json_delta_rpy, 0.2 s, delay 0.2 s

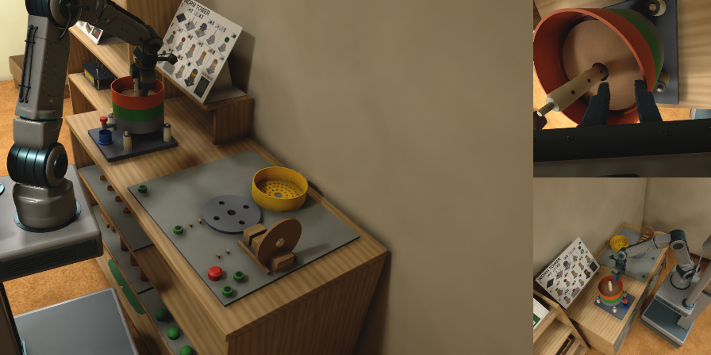R 433 369 231, 1 39 -92, -2 -92 -39, 29. Camera 21 -1099 942, 45 69 -57, 87 -48 11

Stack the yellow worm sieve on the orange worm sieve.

{"arm": {"position": {"x": 0.0, "y": -0.7, "z": 1.3}}}
